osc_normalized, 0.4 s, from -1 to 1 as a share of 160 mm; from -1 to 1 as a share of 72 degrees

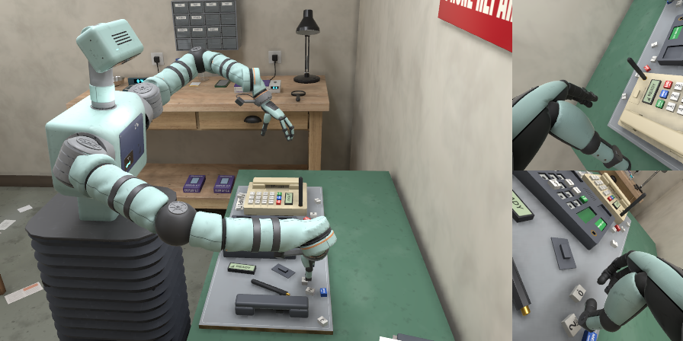R 597 -246 46, -1 1 -100, 4 100 0, 15, tips 14 20 90, 14 59 91, 5 36 62. L 492 252 216, 0 0 -100, -91 42 0, 81, tips 13 10 103, 18 -89 104, 3 -90 105. Base. Camera 578 -1141 756, -10 90 -43, 99 10 -3

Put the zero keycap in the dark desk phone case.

[0.004, -0.005, -0.032, 0.001, 0.000, -0.008, 0.62, 0.000, 0.000, 0.000, 0.000, 0.000, 0.000, 0.000, 0.000, 0.000, 0.000, 0.000, 0.000, 0.000, 0.000, 0.000, -1.00, 0.000, 0.000, 0.000, 0.000, 0.000, 0.000, 0.000, 0.000, 0.000, 0.000, 0.000, 0.000]
